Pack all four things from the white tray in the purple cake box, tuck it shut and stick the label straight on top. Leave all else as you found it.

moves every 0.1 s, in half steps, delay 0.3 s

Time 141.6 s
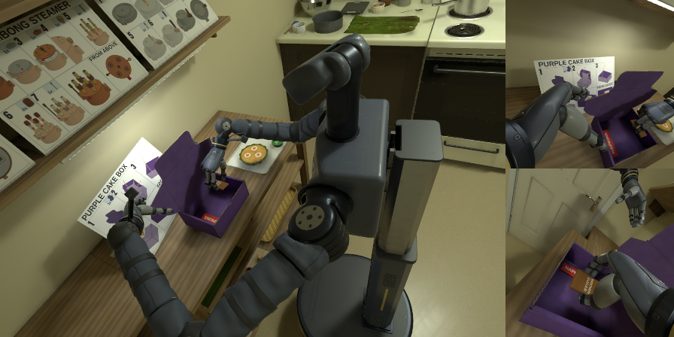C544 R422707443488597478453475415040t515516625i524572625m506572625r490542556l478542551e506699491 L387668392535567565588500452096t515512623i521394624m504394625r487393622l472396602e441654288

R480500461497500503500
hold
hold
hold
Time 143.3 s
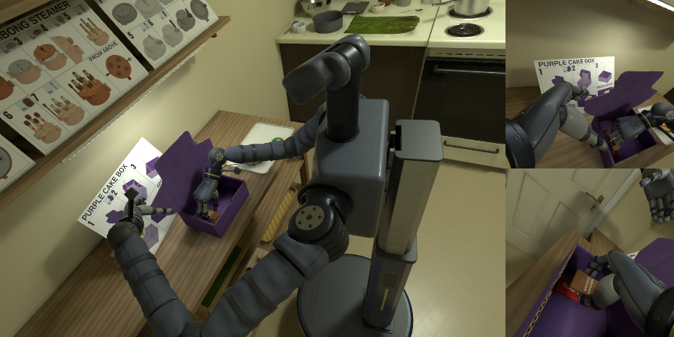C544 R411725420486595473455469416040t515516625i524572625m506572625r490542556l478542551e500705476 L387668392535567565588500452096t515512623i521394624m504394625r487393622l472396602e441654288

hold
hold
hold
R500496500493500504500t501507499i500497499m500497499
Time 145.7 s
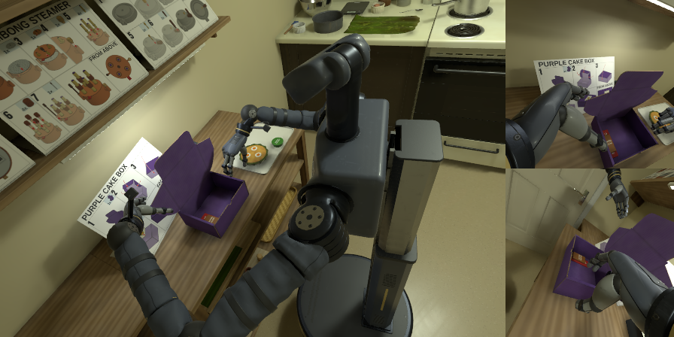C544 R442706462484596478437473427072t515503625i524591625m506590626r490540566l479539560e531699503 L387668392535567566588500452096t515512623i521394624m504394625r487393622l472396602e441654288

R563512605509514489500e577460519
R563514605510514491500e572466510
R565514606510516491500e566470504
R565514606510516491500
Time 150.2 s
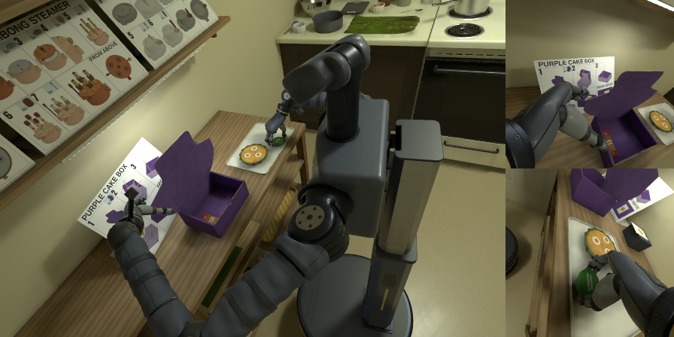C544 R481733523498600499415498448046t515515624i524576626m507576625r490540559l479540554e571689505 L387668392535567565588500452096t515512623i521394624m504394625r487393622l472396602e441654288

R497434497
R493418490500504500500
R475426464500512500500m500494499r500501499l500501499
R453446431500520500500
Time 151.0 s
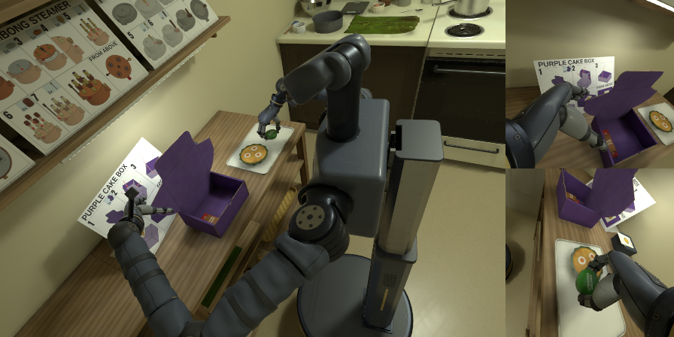C544 R474713513498600499410498457046t515515624i524576626m507576626r490542556l478542551e570683509 L387668392535567565588500452096t515512623i521394624m504394625r487393622l472396602e441654288

R429486396499530501500e411544492
R429486396499530501500e392558477
R429486396499530501500e380562461
R431488395500530500500e371560448
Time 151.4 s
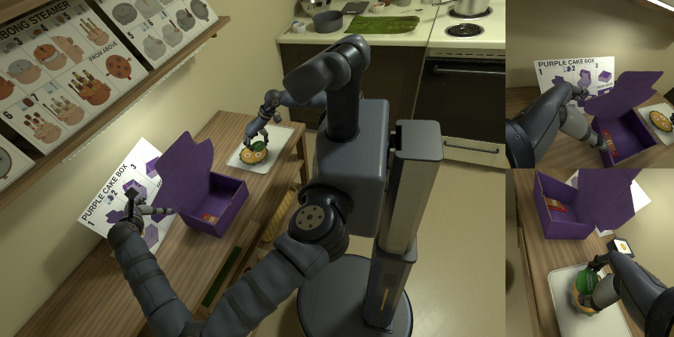C544 R459710491499600500403499477046t515515624i524576626m507576626r490542556l478542550e560685512 L387668392535567565588500452096t515512623i521394624m504394625r487393622l472396602e441654288

R431490395501530501500e370550435
R431492398501530501500
R431496398499530501500
R429498396499530501500
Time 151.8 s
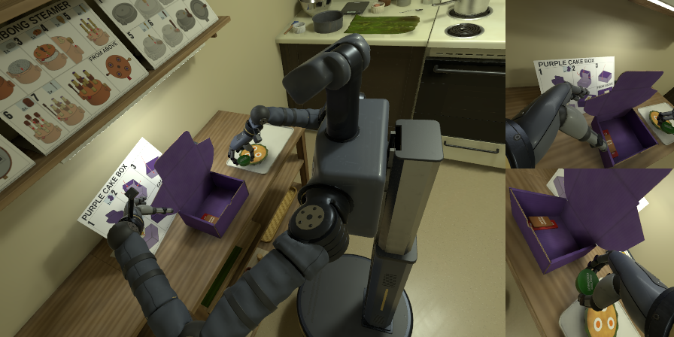C544 R444708469499600500400499499046t515515624i524576626m507576626r490542556l478542550e535697504 L387668392535567565588500452096t515512623i521394624m504394625r487393622l472396602e441654288

R431498395500530500500
R432498397501530501500e401494407
R432500397501528501500e404468428
R433500401500528500500t502511499i499494499r500501500e403444448
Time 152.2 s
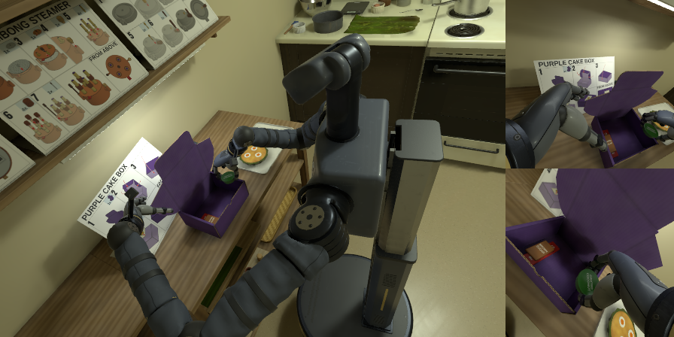C544 R429707447498600500402499522046t515515624i524576626m507576626r490542556l478542550e509704487 L387668392535567565588500452096t515512623i521394624m504394625r487393622l472396602e441654288

R443498417500524500500e418444455
R457500436500518500500e447464451
R479500465499510501500e475486466
R495500488499504501500
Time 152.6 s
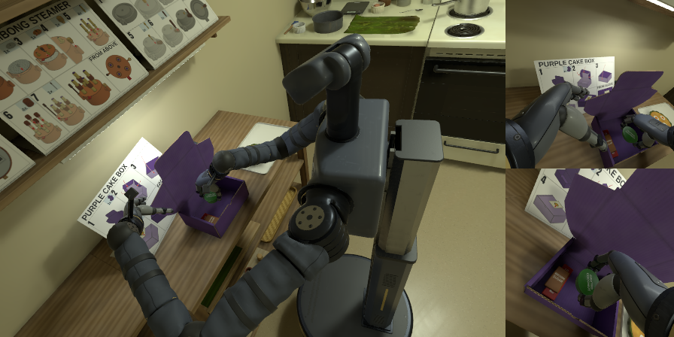C544 R417707428499600501408498540046t516515624i524576626m507576626r490542556l478542550e488698471 L387668392535567565588500453096t515512623i521394624m504394625r487393622l472396602e441654288

hold
R500498503
hold
hold
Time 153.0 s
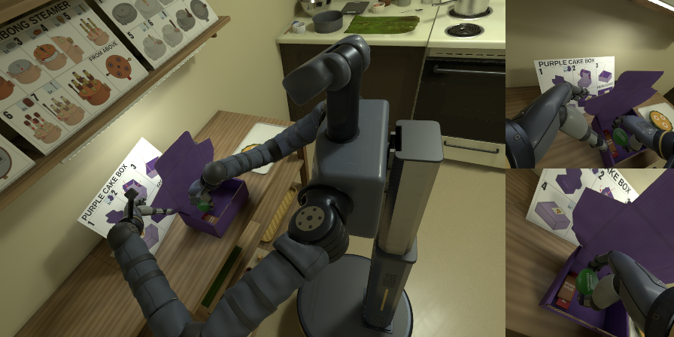C544 R411707419499600501412498548046t517515624i524576625m507576626r490543556l478542550e480693464 L387668392535567565588500452096t515512623i521394624m504394625r487393622l472396602e441654288

Rt499511499
hold
hold
R500528500
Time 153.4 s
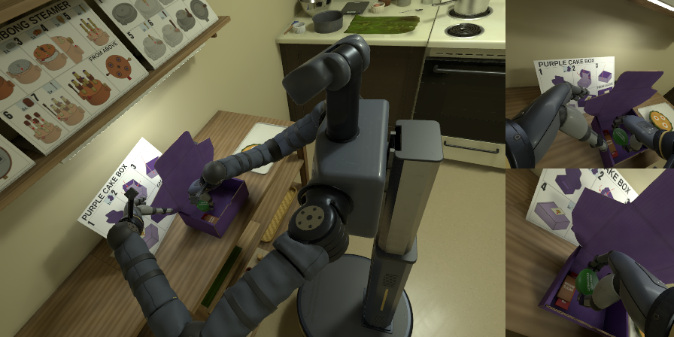C544 R411707419498600501412498548046t517515624i524576625m507576626r490543556l478542550e480693464 L387668392535567565588500452096t515512623i521394624m504394625r487393622l472396602e441654288

R501558499
R503576500
R503576500
R500564500
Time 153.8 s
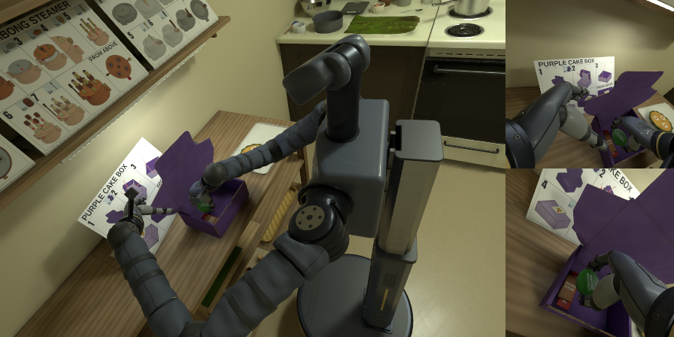C544 R411711419498600501412498548046t515515624i524576625m507576626r490543556l478542550e481694464 L387668392535567565588500452096t515512623i521394624m504394625r487393622l472396602e441654288

R501546499
R500530500
R500522500
R500512500
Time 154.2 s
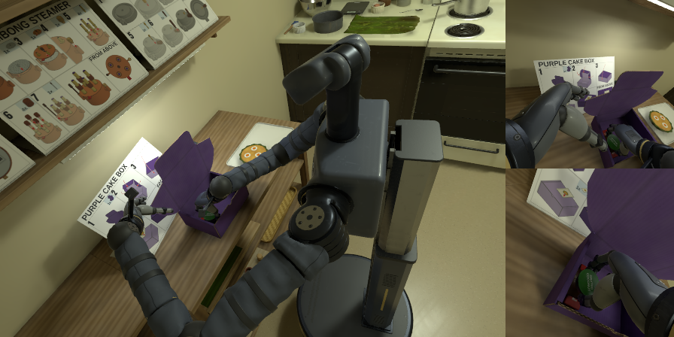C544 R411725419499600501412498548046t515515624i524576625m507576626r490543556l478542550e486700464 L387668392535567565588500452096t515512623i521394624m504394625r487393622l472396602e441654288

hold
hold
Rt501509499i499496499m500495498
Rt500503500i500499500m500498500
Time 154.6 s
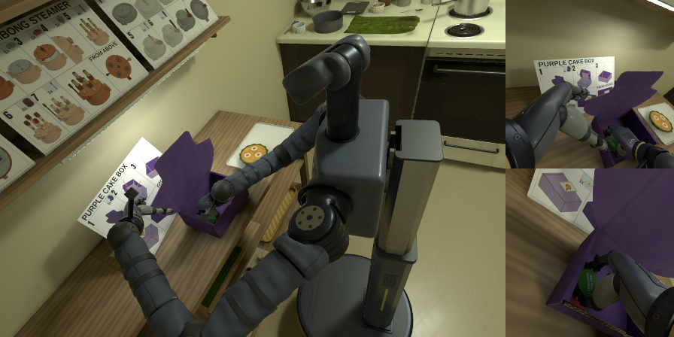C544 R411729419498600501412498548046t515515624i524576625m507576626r490543556l478542550e488702463 L387668392535567565588500452096t515512623i521394624m504394625r487393622l472396602e441654288

Rt500499500i500501500m500501500
Rt500498500i500502500m500502500
Rt500497500i500503500m500503500
Rt500496500i500504500m500504500
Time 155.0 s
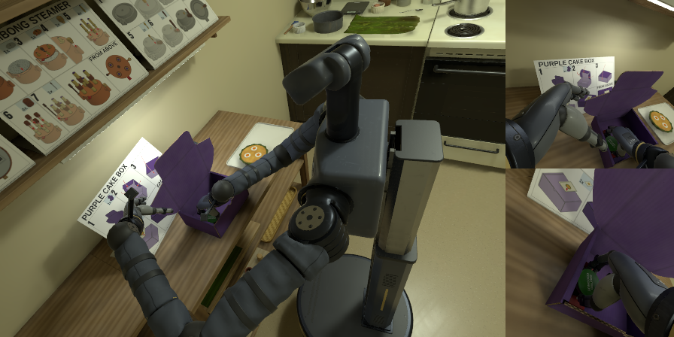C544 R411729419498600501412498548047t515514624i524577625m507576626r490543556l478542550e488702464 L387668392535567565588500452096t515512623i521394624m504394625r487393622l472396602e441654288

Rt500489500i500512500m500513500r500498503l500498504
Rt500492500m500511500r500497504l500499503
Rr500498506l501498506
Rl501499502
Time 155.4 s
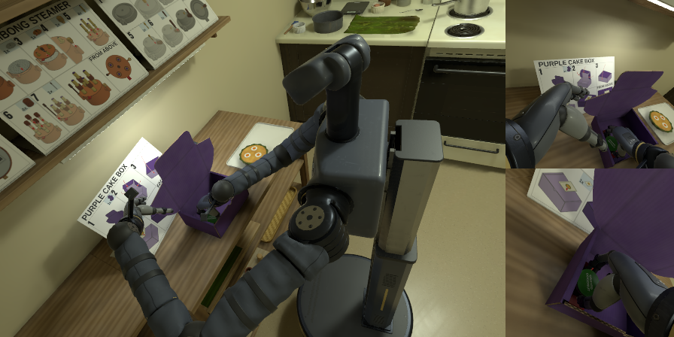C544 R411729419498600501412498548055t515510624i524580625m507580626r490543556l478542551e488702464 L387668392535567565588500452096t515512623i521394624m504394625r487393622l472396602e441654288

Rl501498503
R500498500r500500502l501499503
Rr500500502
Rr500500502
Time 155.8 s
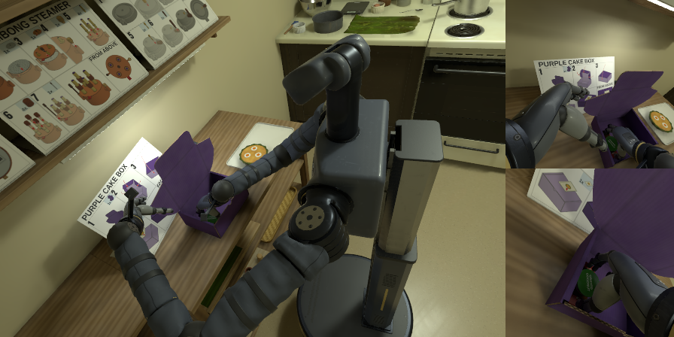C544 R411729419498600501412498548072t515503624i524590625m507590626r490540562l479539556e488702464 L387668392535567565588500452096t515512623i521394624m504394625r487393622l472396602e441654288

Rr500500502l500500501
R500498500r500500502
R500494500
R501480501e491488505
R501458501
R501422501
R505400509500496500500
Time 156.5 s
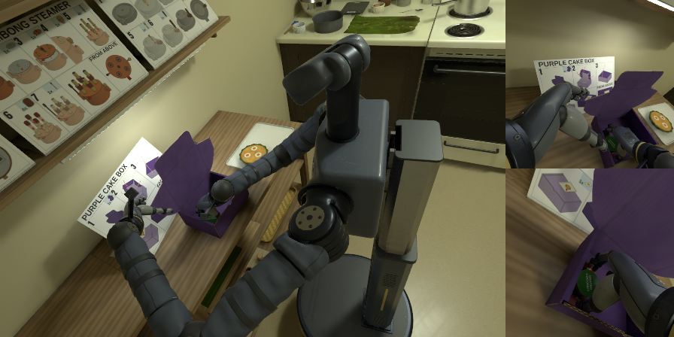C544 R411729419498600501412498548072t515503624i524590625m507590626r490540566l479538559e488701463 L387668392535567565588500452096t515512623i521394624m504394625r487393622l472396602e441654288

R521414543500486500500e491468555
R539446584501476499500e524468609
R552476613500470497500e560480630
R557492621499466499500e587488627
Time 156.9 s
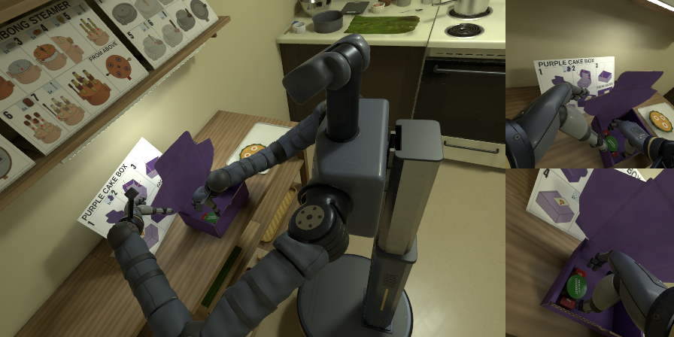C544 R411714420498600501412498547072t515503624i524590625m507590626r490540566l479538559e484696465 L387668392535567565588500452096t515512623i521394624m504394625r487393622l472396602e441654288

R560502621499466499500e605488621
R557500619499466499500e614482607
R556502617500466497500e622478592
R557506619501466499500
